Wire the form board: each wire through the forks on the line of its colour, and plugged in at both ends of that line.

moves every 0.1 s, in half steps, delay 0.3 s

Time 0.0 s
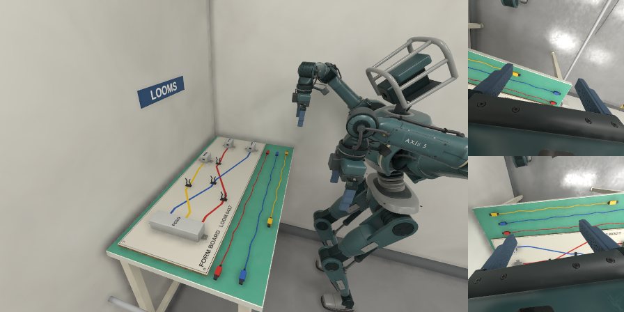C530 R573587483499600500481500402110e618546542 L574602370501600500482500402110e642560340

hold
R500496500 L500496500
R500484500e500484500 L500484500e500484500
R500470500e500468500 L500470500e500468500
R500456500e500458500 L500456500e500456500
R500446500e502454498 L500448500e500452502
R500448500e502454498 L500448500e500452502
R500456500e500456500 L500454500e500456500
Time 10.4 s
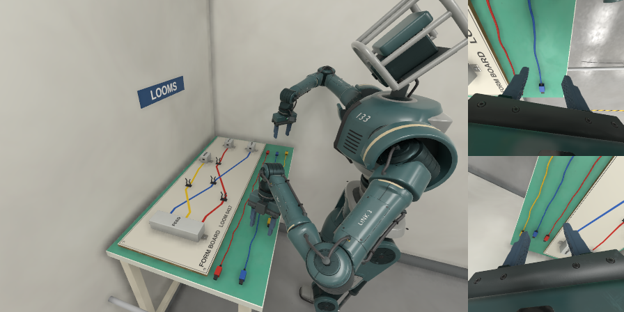C530 R562619508500599517405505468055e618550545 L525651381489598482583499444055e551606318

R537566576505532503494 L519514546498486501494e477502545
R536564575505530503500 L521514546498486501500e484508549
R539566576505532503495 L521514548499488503495
R537564576506532505500 L521514548499488503500
R537564576505530503494 L519514546498486501494
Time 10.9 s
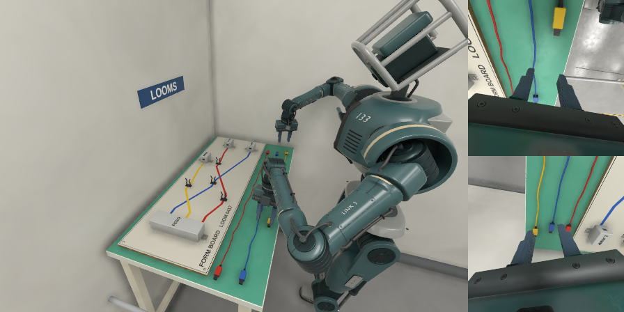C530 R572637529503598521400504497041e634564548 L530654394490597478590499455041e544607330

R539564576505530503500 L519512548498486501500
R535560571505528503500 L518512545499488503500
R522538543505518503500 L513508527501492502500
R507512515503508501500
R500500500500502500500
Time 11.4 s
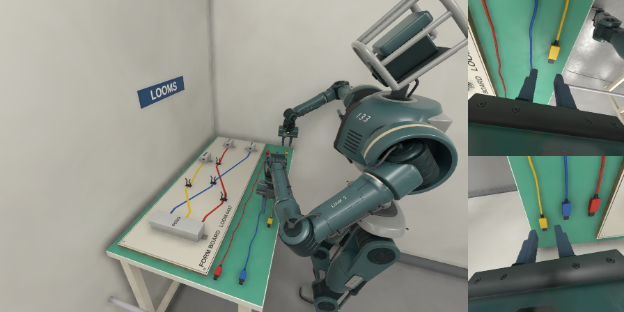C530 R582654549507597524403501525030e644568547 L536658406492597475594500467030e542612344

hold
hold
R504528501 L506532500
R509556501500502500500e479506500 L513562500500502500500
R509560501e476510503 L511566501e512516498
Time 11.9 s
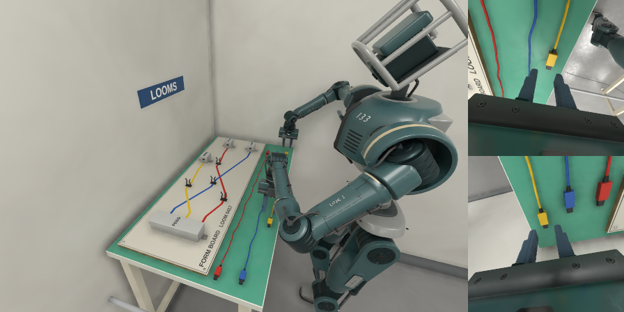C530 R583657553508597524405500531030e645569546 L537658409492597476595500469030e543614347

R504544501 L504548501500502500500
R502530499 L500530500
R498520501 L500522500
R498512501 L500512500
R500506500 L500506500
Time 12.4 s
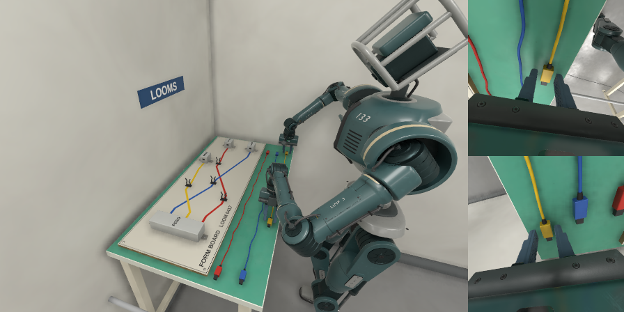C530 R585669554508597525405500532030e640570547 L539671409492597475595500468030e545617347

hold
hold
R500500500500500500470 L500506500500500500470
hold
hold
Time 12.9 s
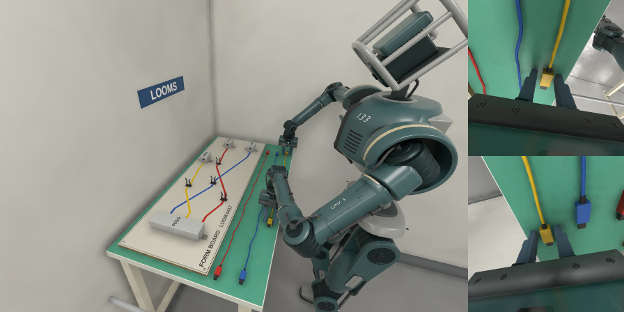C530 R585671554508597525405500532030e638571547 L539673409492597476595500468030e546618347

hold
hold
hold
hold
hold
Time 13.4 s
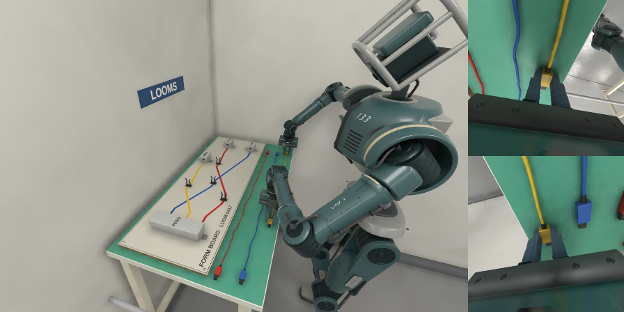C530 R585671554508597525405500532017e638571547 L539673409492597475595499467017e546618347

R498502501
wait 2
R485468499 L484472497501498502500
R471436494500498500500 L472438492
R463420491 L466418486500498500500
R462422487502498499500 L464418484498498501500e472462492
R448428483 L452422482e465446488
R435434481 L438430478e456424480
R423442476499498498500 L429440474e456408474
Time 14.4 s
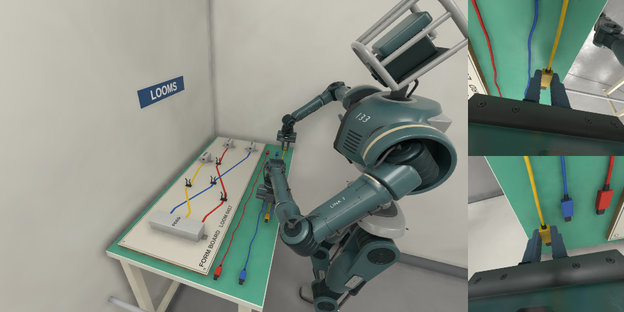C530 R579658552508597525405500531017e640569547 L534660407492597475595500469017e542612345

R416452474 L421450470499498498500e467418475
R407468471 L414466468e483444478
R402484470e403500491 L409484466500498500500
R400496469502498499500 L405494465
R399502467 L405498465
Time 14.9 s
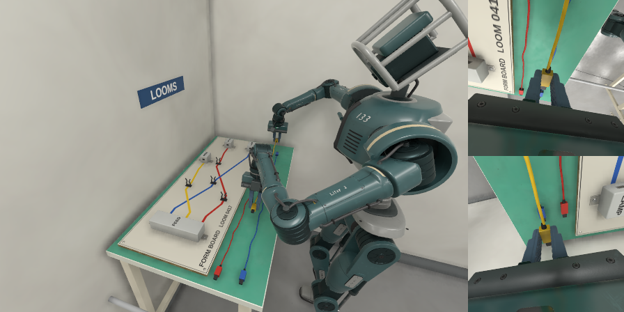C530 R560642546508597525405500530017e623566547 L515644400492596474595500470017e533593340

R397500467501498502500 L405498465501498502500
R397500467 L405500465
R399502467 L406500467
R397500467 L406500467500500500500e488476527
R397500467500498500500 L404500468
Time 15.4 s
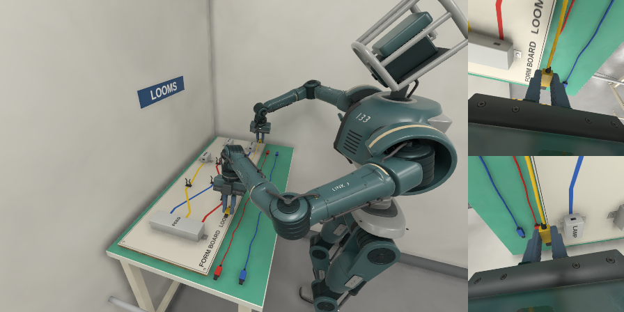C530 R536641538508596525404501529017e601567542 L493643391493596474596500471017e532589339

R405500471 L410500468
R441500481501498502500 L445502480501500502500
R479500494 L481500493
L501498502
hold
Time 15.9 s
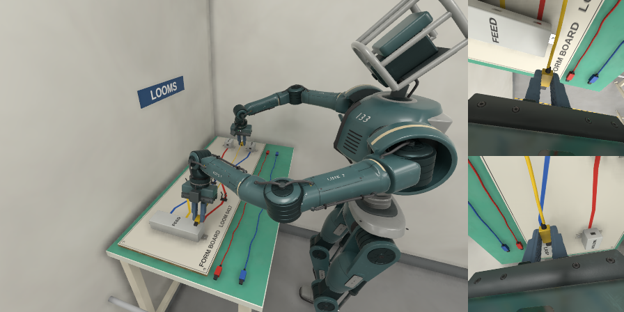C530 R509641529508597525404501528017e577570525 L468643382493596474596499472017e529584347

hold
hold
hold
L501502502
hold
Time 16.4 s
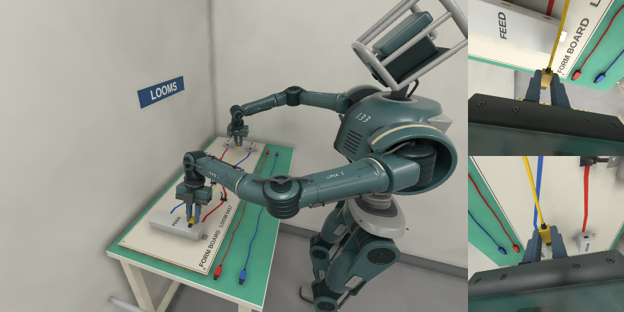C530 R507641528507597525404500527017e575571523 L465643381492596474596500472017e528584349

hold
hold
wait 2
B508500500
B522500500
B537501500
